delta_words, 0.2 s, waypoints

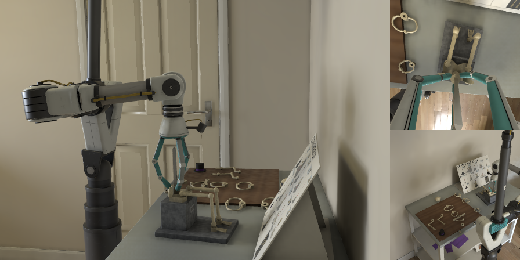R -67 354 1215, 0 100 0, -58 0 -81, 22, tips 0 -16 199, 17 10 199, -14 9 199. Camera 485, 0 16 99, 100 3 0

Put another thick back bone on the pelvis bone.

R near 1 tipaway 0 open 8t500496500i503502500m497502500
